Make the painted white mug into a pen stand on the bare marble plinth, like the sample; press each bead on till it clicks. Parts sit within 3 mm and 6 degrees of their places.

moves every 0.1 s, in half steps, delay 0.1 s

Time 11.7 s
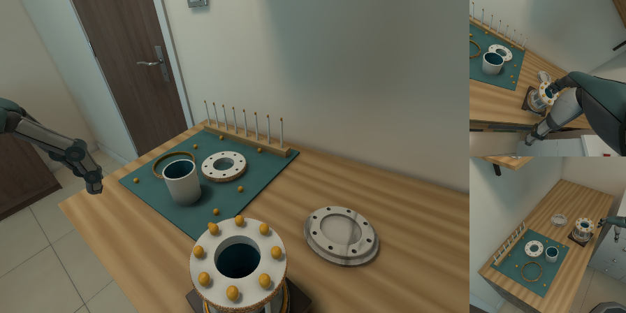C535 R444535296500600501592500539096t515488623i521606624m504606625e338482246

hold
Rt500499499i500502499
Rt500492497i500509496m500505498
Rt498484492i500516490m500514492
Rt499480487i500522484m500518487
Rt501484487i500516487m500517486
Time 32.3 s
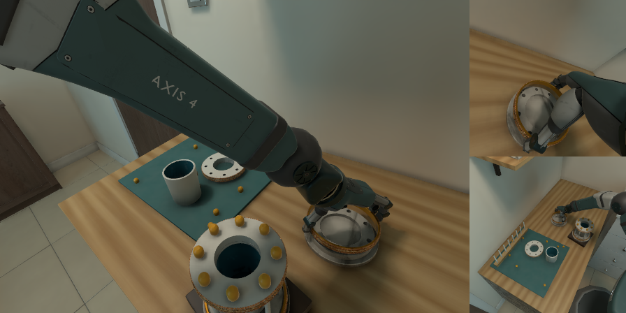C535 R539597330499599511599499516096t515480618i522616618m504616619e447488295

R500518500
R500516500
R500516500
R500510500
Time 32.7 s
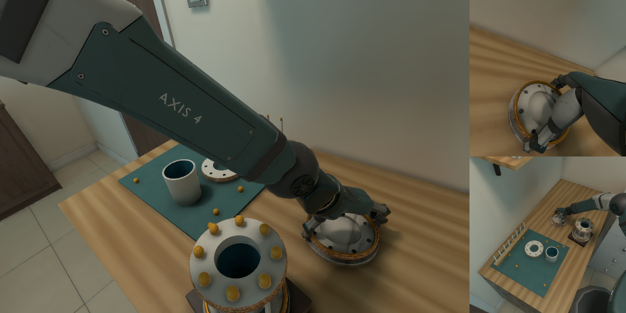C535 R538601329500599512599498515096t515480618i522616618m504616619e448490296

hold
hold
Rt498510503i499492503m500498500
R500496500t500503501i500497501m500499500
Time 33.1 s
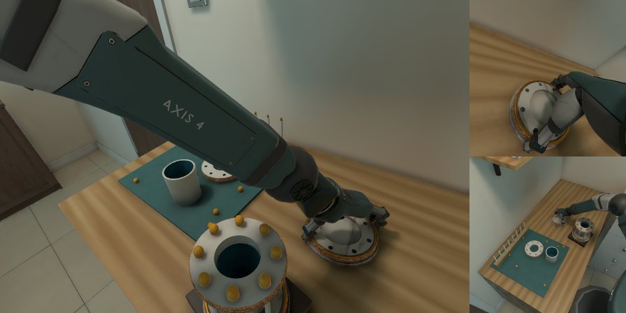C535 R538602329500599512599498515096t515480618i522616618m504616619e449491296

R500478500t500499499i500501499m500501499
R496460501500500500500t501497498i500503498m500503498
R480446508500498500500t500495497i500505496m500505496
R461442517497494500500t497490494i500508494m500508494
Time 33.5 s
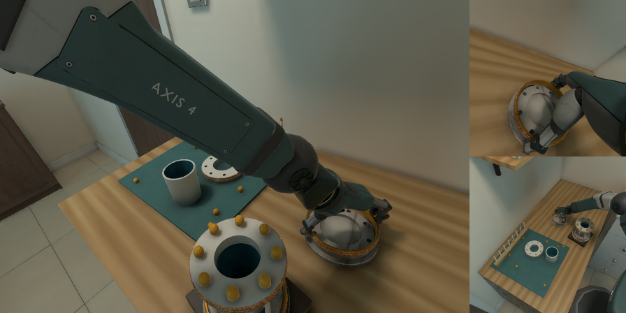C535 R538596330500599512599498515096t515477616i522619616m504618617e447488295

R437448527497488500500t500493496i500506496m500506496
R417456535497484500500t501496497
R408464540496482501500
R404470541496482501500i499499500
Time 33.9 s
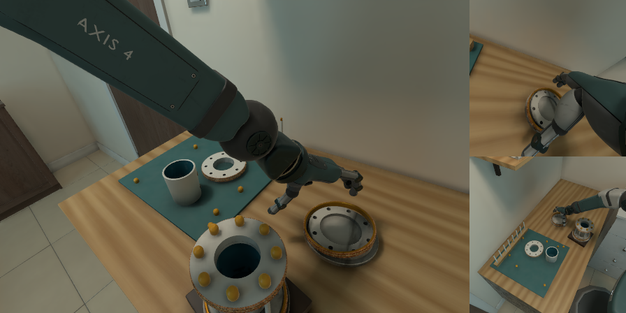C535 R523586336500599510597498524096t515469611i522625611m504625613e437476296

R403474543496480501500
R403474543496480501500
R401474544496478498500
R401474544496478498500
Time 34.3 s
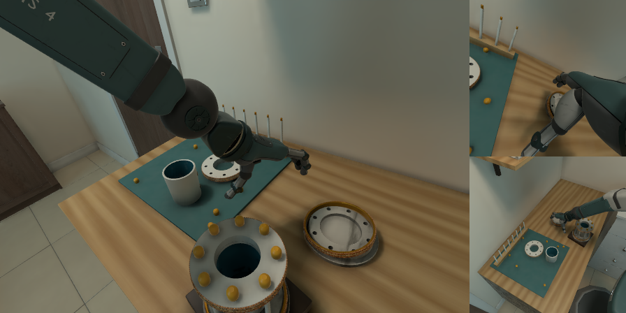C535 R500579346499600507591498540096t515469611i521624612m504625613e422464298

R401476544496478501500
R403476546496476501500
R403474546496474498500
R401474544496474498500
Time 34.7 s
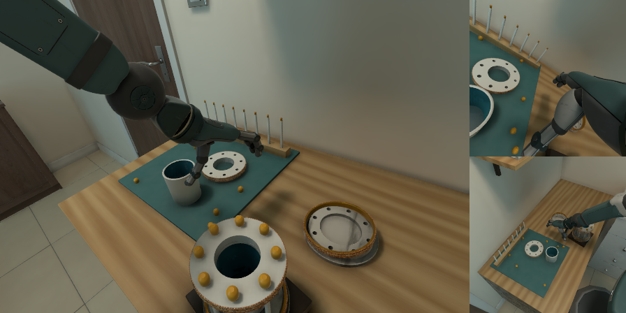C535 R482574353499600504584499554096t515469611i521624612m504625613e413458298

R403480543497476500500
R408486543497476500500
R423498538497478500500
R437510529497482500500
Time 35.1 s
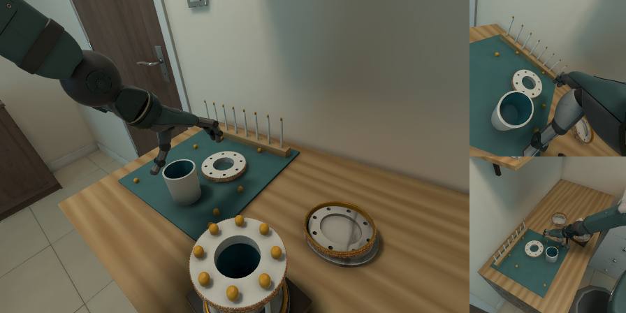C535 R463571362500600501573499569096t515469611i521624612m504625613e402454297

R460518519500490500500
R480522511500496500500
R491516505500498500500
hold
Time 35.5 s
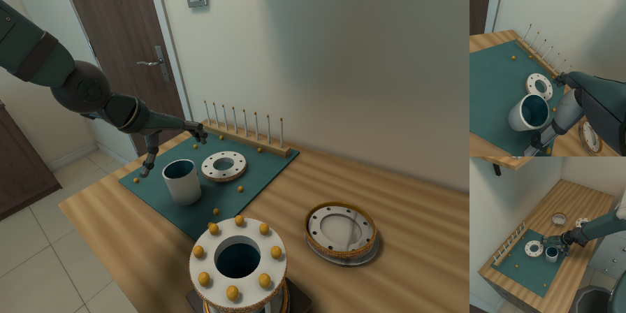C535 R456574365500600500568500574096t515469611i521624612m504625613e401454299

hold
R499500501
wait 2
R500514500t500503503i500495505m500494505
R500530500t500509507i500489509m500488509
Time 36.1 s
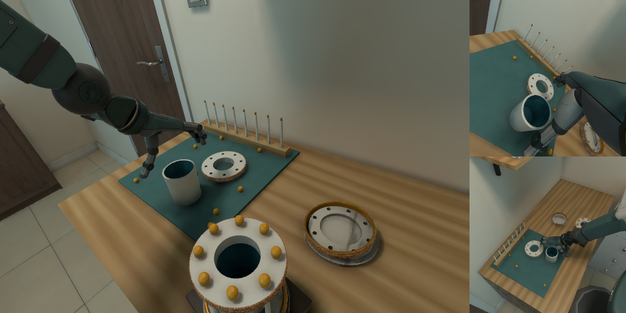C535 R456575365500600500568500574096t515469611i521624612m504625613e401454300

R501538501t500511507i500487509m500488509
R500538503t500509505i500484509m500487508
R500532503500500500500i500491505m500487505
R500524500t500503502i500493503m500494502
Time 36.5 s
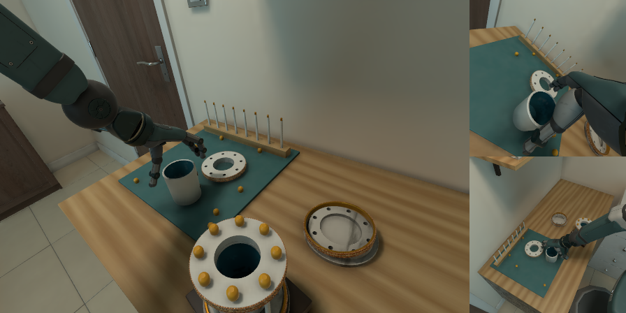C535 R456582366500600500568500574096t515479619i521610622m504612623e405457304

R500512500t500505503i500495502m500495501
Rt500507503m500498500
Rt500507503
R500500500i500502500m500501500
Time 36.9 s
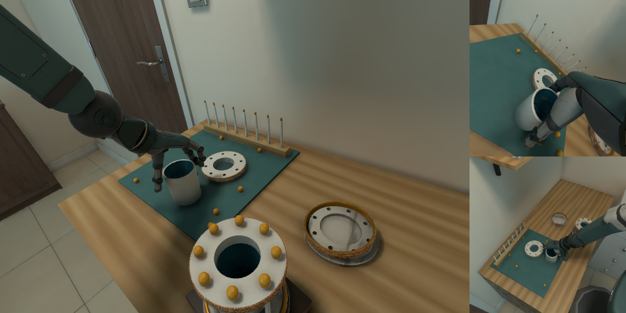C535 R456585366500600500568500574096t515485622i521602625m504603626e407459306

Rt500504501i500498500m500499500
Rt500501500i501500500m500499500
Rt500507501i500498500m500496500
Rt500507501i500505499m500495500
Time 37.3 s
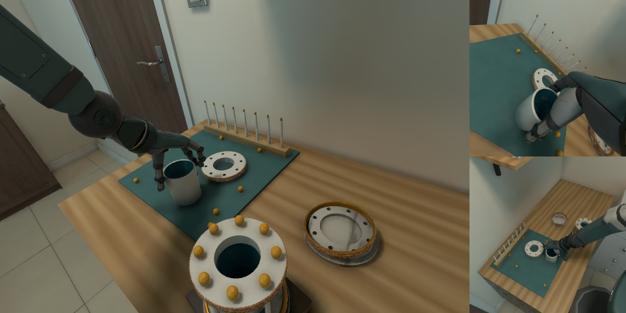C535 R456585366500600500568500574095t515491624i521599626m504602625e407459306

Rt500507501
Rt500504500m500495500
Rt500503500m500495500
Rt500503500m500495500
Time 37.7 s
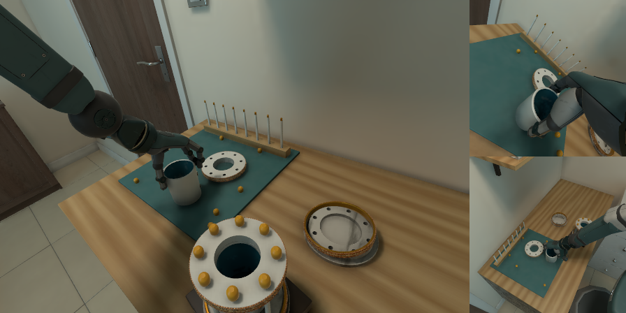C535 R456585366500600500568500574086t515499625i521602626m504597625e407459306

Rt500504500m500495500
Rm500495500
Rt500498500m500495500
Rm500499500
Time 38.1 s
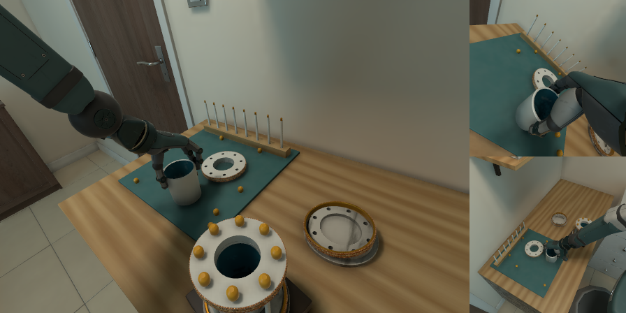C535 R456585366500600500568500574080t515502625i521602625m504590625e407459306

Rt500509501i500497501m500498500
Rt501521500i500489503m500494500
Rt501531497i500482503m500490498
Rt501528497m500488498
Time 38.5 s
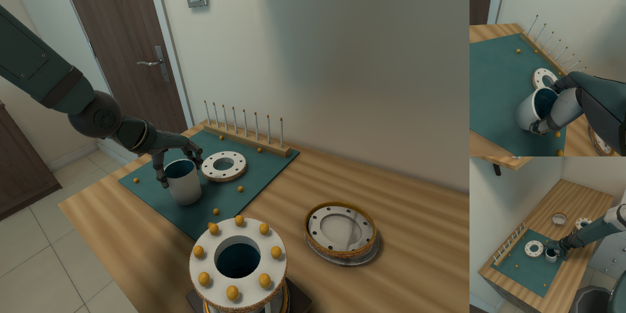C535 R456585366500600500568500574073t516505625i521596627m504590626e407459306

Rt500528497m500486498
hold
R500494500
R500482500
R506466497
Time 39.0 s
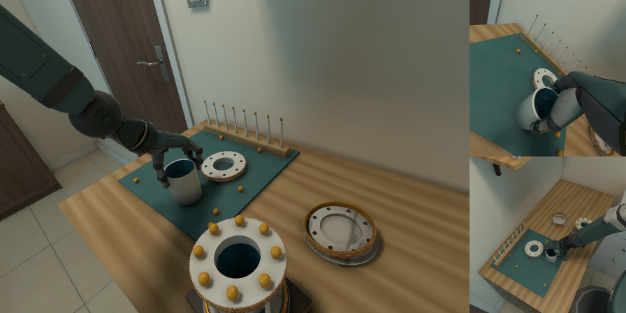C535 R456585366500600500568500574071t515505625i521594627m504590625e407459306

R523456489500506500500
R546454481500510500500
R571464471500516500500
R590476461500520500500
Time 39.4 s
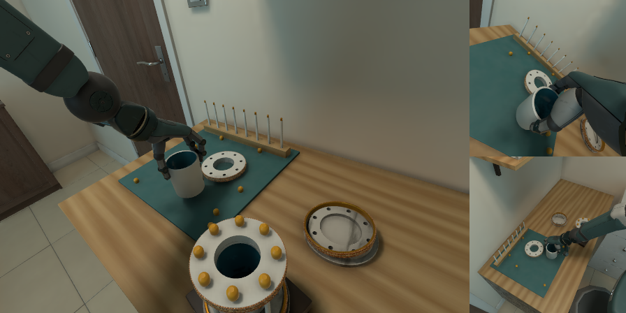C535 R461577364500600500570500571071t515505625i521594627m504590625e404456301

R599486459500522500500
R600490457500520500500
R600492454499520499500
R600492454499518499500
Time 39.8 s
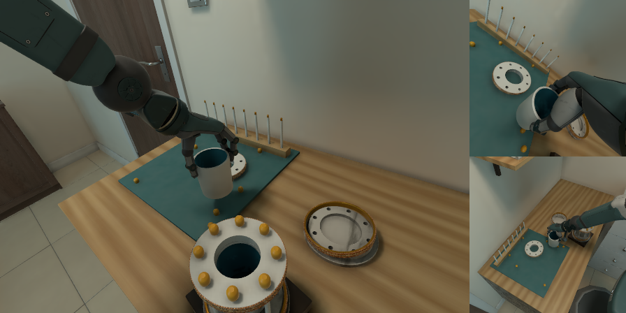C535 R480574356499600500580500559071t515505625i521594627m504590625e411457299

R600494454499518499500
R602494456501518499500
R600494457501516499500
R599494456500516497500
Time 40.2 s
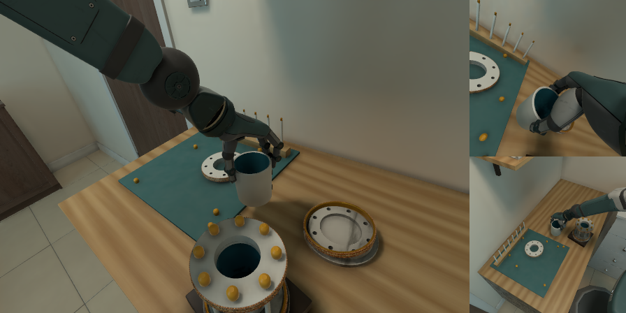C535 R501573346499600500588501548071t515505625i521594627m504590625e420462297

R597494454499514499500
R597496454500514500500
R594500457501514499500i499491501
R586506463500512497500
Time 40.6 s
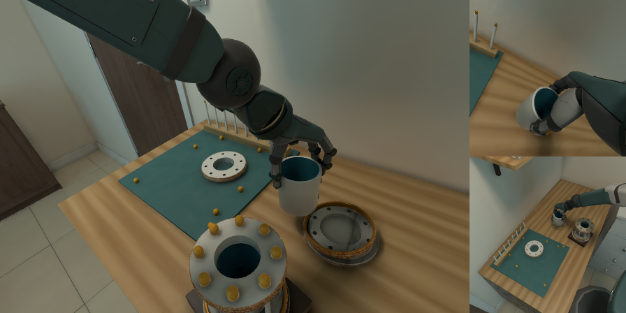C535 R522572337499600500593501538071t515505625i521594627m504590625e430469295

R570516469500508497500
R550522477499506499500
R529524487
R512520492
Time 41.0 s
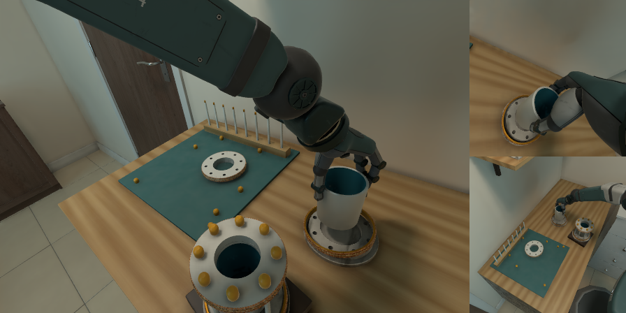C535 R537575331500600500595500531071t515505625i521593627m504590625e439477294

R503510497
hold
hold
R497508500
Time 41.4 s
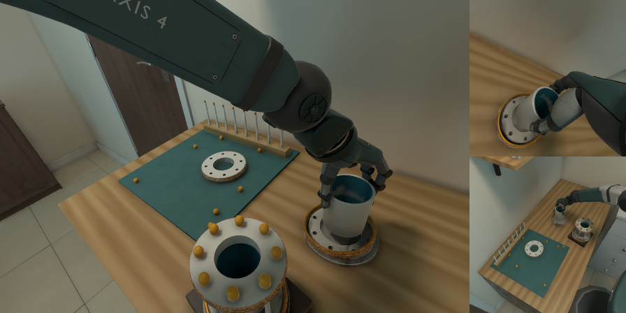C535 R539578330500600500595500531071t515505625i520593627m504590625e441479294

R496518498
R497518500
R500514500
R500512500
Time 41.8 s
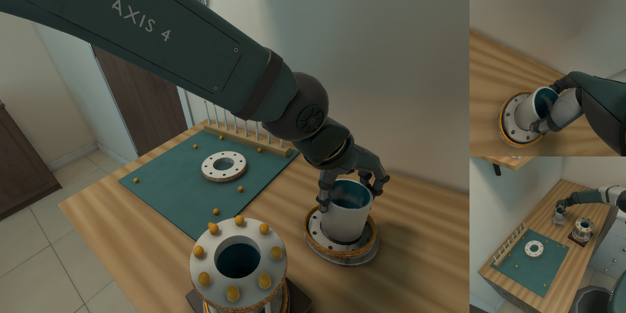C535 R538581329500600500595500531071t515505625i520593627m504590625e442480294

R500512500
hold
R499500499
hold
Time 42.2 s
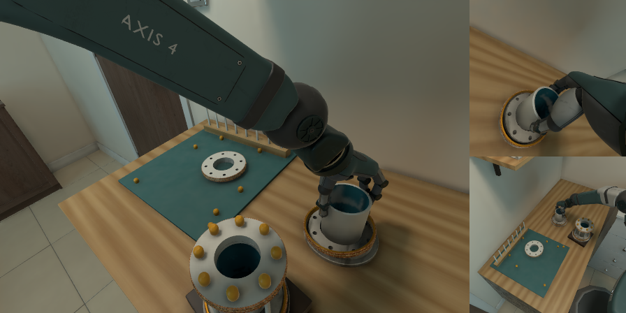C535 R538584329500600500595500531071t515506625i520593627m504590625e443482295

hold
R500500500t499521498i500494501m501490499
Rt500507500i500498500m500496500
R500498500t500499500i500501500m500501500
R500494500t500497500i500503500m500503500
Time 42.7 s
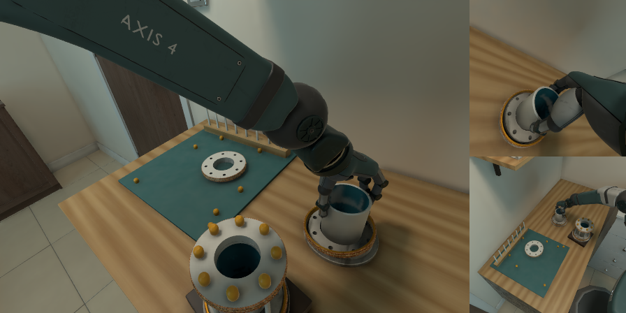C535 R538584329500600500595500531073t515505625i521594627m504591625e443482295

R500476500t500496500i500504499m500505500
R499458501t500482497i500518491m500519498
R491452505500498500500t500475493i500530482m500525492
R484454515500496500500t501471487i500524485m500528485
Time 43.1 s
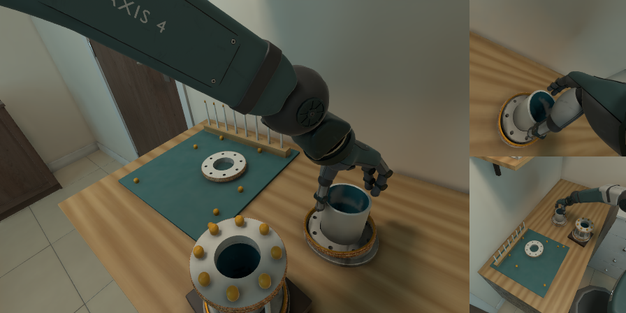C535 R538577330500600500595500532096t515487622i521613619m504609623e440478294

R465468533499490499500t501477485i500516489
R443486554497484500500t499487488m500512491
R430502569497482500500t499494493i500504497
R426512573497480500500
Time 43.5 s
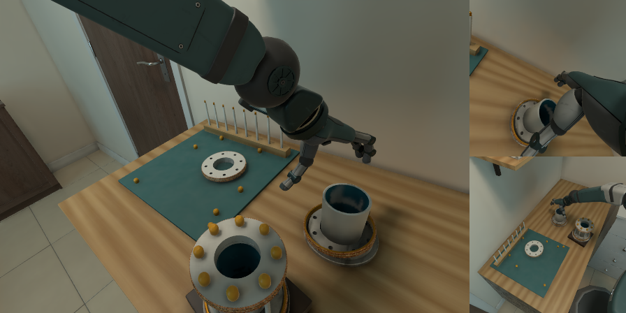C535 R529572338501600498592500539096t515465608i521629608m504628610e435474296

R423520576497478500500
R422522577499478499500
R422524577499478499500
R422522577499478499500
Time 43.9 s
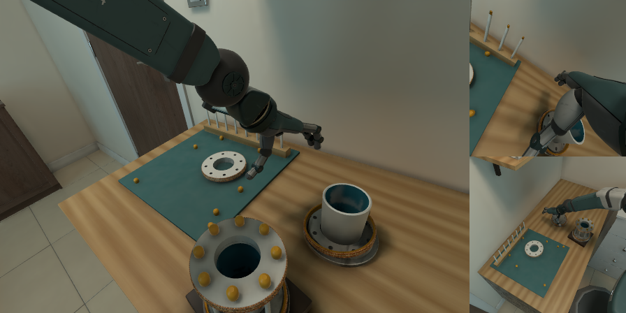C535 R513577354502600497584500554096t515464606i521630607m504630609e429471302

R422522577497478500500
R422522577497478500500
R422524577499478499500
R422524577499478499500
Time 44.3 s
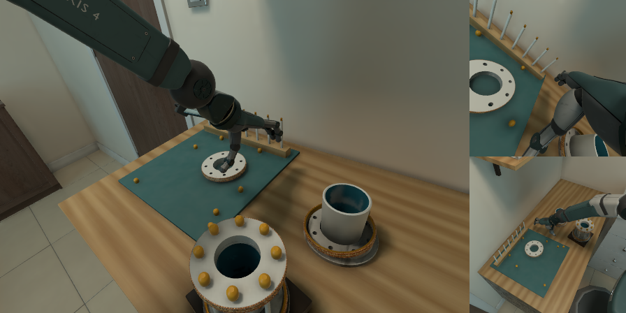C535 R498581370504600496574500567096t515464606i521630607m504630609e425471309

R423528573499478499500
R429532567499480499500
R442536555499482499500
R458536543499488499500
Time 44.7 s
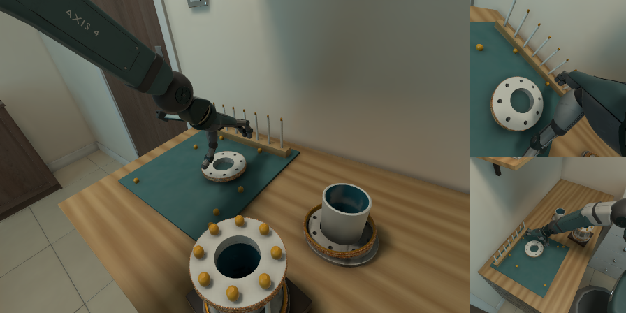C535 R483588385506600495562500578096t515464606i521630607m504630609e421473317

R474532528500494500500
R485528514
R494516506501498499500
hold
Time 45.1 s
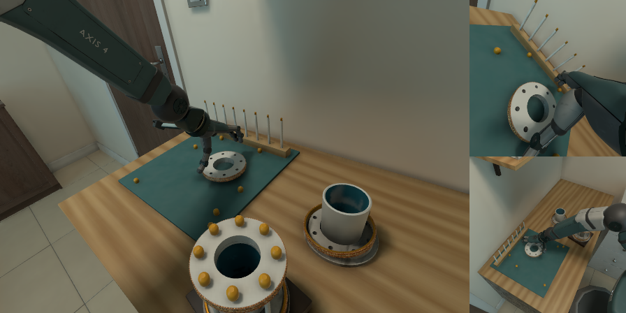C535 R478595390507600495558500581096t515464606i521630607m504630609e421477322

R499500499500500500500
hold
R500500500
hold
R500502500t500504504i500495504m500495504
R500516500t500505505
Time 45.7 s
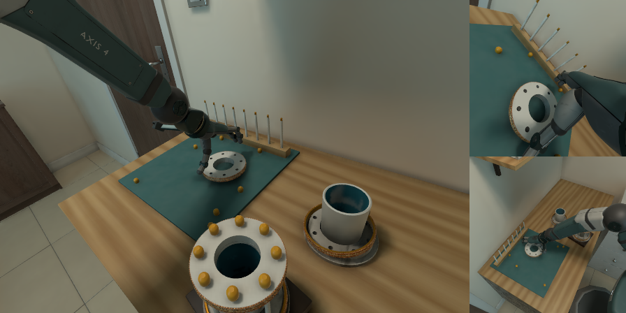C535 R478595390507600495558500581096t515464606i521630607m504630609e421477322

R500532500i500496504
R501534501t500502501i500499501m501500500
R500528500t500508504i500494503m500497501
R500514500t500501500i500498501m500500501
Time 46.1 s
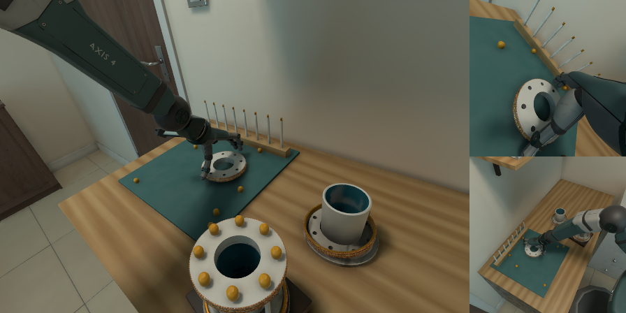C535 R478600390507600495558500581096t515468611i521625611m504625612e422481324

Rt500505503i500495503m500498501
R500500500t500496499i501503499m500501500
Rt500500501i501500500m500499500
Ri500498503m500496504
